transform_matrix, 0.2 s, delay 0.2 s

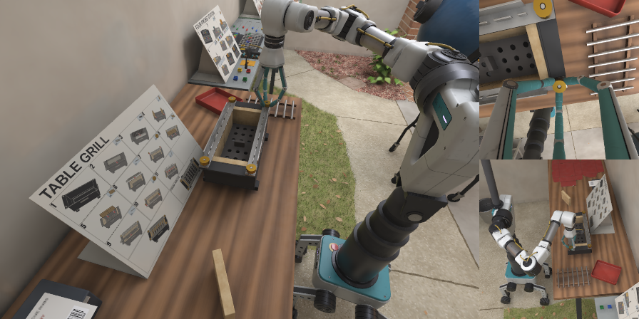R 518 -187 994, 0 0 -100, -54 -84 0, 20, tips 0 -15 198, 14 8 199, -15 8 199. Base. Camera 362 583 1462, 22 -68 -70, -94 -34 3
matrix: 0.840 -0.543 -0.002 0.518 -0.543 -0.840 -0.002 -0.187 -0.001 0.003 -1.000 0.994; gripper: 0.020; thumb: 0.000 -0.015 0.198; index: 0.014 0.008 0.199; middle: -0.015 0.008 0.199
base: 0.000 0.000 0.000

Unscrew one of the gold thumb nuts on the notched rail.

matrix: 0.852 -0.523 -0.004 0.517 -0.523 -0.852 0.002 -0.188 -0.004 0.001 -1.000 0.994; gripper: 0.000; thumb: 0.000 -0.009 0.196; index: 0.005 0.004 0.196; middle: -0.006 0.004 0.196
